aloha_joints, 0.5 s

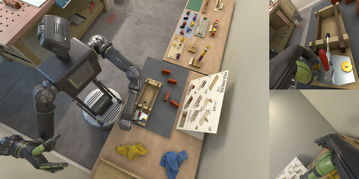R joints 27 42 45 133 -97 87 -94, 375 -321 423, 47 88 -9, 88 -47 5, 96, tips 15 -12 123, 21 106 124, 4 106 125, -13 107 122, -28 104 102. L joints 88 -2 -105 65 -81 114 19, 456 44 51, 10 10 -99, 64 -77 -1, 16, tips 16 -31 124, 23 -62 125, 6 -63 124, -10 -40 62, -21 -39 56. Torso joints 369. Base. Camera 621 -127 1030, -26 30 -92, 79 61 -2
[1.542, -0.029, -1.832, 1.133, -1.421, 1.982, 0.331, 0.17, 0.016, -0.031, 0.124, 0.023, -0.062, 0.125, 0.006, -0.063, 0.124, -0.010, -0.040, 0.062, -0.021, -0.039, 0.056, 0.473, 0.727, 0.790, 2.313, -1.699, 1.521, -1.643, 1.00, 0.015, -0.012, 0.123, 0.021, 0.106, 0.124, 0.004, 0.106, 0.125, -0.013, 0.107, 0.122, -0.028, 0.104, 0.102, 0.369, 0.000, 0.000, 0.000]

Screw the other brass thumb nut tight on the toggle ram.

[1.630, -0.016, -1.936, 1.324, -1.485, 1.893, 0.122, 0.01, 0.016, -0.054, 0.115, 0.022, -0.050, 0.121, 0.005, -0.053, 0.120, -0.010, -0.041, 0.057, -0.021, -0.040, 0.053, 0.478, 0.732, 0.785, 2.311, -1.699, 1.520, -1.638, 1.00, 0.015, -0.012, 0.123, 0.021, 0.106, 0.124, 0.004, 0.106, 0.125, -0.013, 0.107, 0.122, -0.028, 0.104, 0.102, 0.367, 0.000, 0.000, 0.000]
